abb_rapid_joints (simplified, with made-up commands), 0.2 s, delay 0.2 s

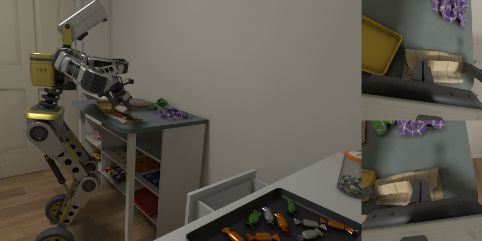R joints 64 65 -82 144 43 -61 57, 362 -123 876, 50 39 -77, 52 -85 -10, 2. L joints 88 6 -108 140 48 -110 155, 289 29 876, 63 3 -77, 29 -93 20, 2. Torso joints 355. Base. Camera 191 -1490 1142, 32 92 -23, 95 -31 7
T_ROB_R: MoveAbsJ [64.0,64.6,-82.4,143.7,42.6,-60.6,56.7], v10, fine, tool0;
T_ROB_R: g_MoveTo 2.0;
T_ROB_L: MoveAbsJ [87.7,5.6,-107.7,140.1,48.2,-110.1,155.0], v10, fine, tool0;
T_ROB_L: g_MoveTo 2.4;
Set_torso [354.9];
Set_base [0.0,0.0,0.0];

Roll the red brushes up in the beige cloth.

T_ROB_R: MoveAbsJ [67.6,64.8,-80.2,143.9,48.7,-62.1,55.2], v80, fine, tool0;
T_ROB_R: g_MoveTo 0.0;
T_ROB_L: MoveAbsJ [93.9,5.8,-105.5,141.4,54.5,-107.6,156.4], v150, fine, tool0;
T_ROB_L: g_MoveTo 5.8;
Set_torso [354.0];
